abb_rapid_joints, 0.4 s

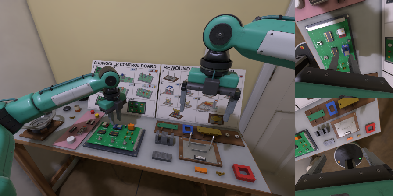R joints 116 17 -87 95 116 -98 80, 501 9 246, 0 0 -100, 0 -100 0, 110. L joints 82 63 -69 110 91 -104 121, 534 356 82, 0 0 -100, 97 -26 0, 29. Torso joints 463. Base. Camera 139 36 479, 80 33 -50, 38 -92 0
T_ROB_R: MoveAbsJ [116.5,17.2,-87.3,94.9,116.3,-97.9,80.2], vmax, fine, tool0;
T_ROB_R: g_MoveTo 110.0;
T_ROB_L: MoveAbsJ [81.7,63.3,-68.8,109.9,90.9,-103.8,121.0], vmax, fine, tool0;
T_ROB_L: g_MoveTo 28.9;
Set_torso [463.2];
Set_base [0.0,0.0,0.0];

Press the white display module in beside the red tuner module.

T_ROB_R: MoveAbsJ [116.6,17.2,-87.2,94.8,116.3,-98.1,80.1], vmax, fine, tool0;
T_ROB_L: MoveAbsJ [81.1,76.7,-68.7,110.1,92.6,-102.2,69.4], vmax, fine, tool0;
Set_torso [461.1];
Set_base [0.1,0.0,0.0];
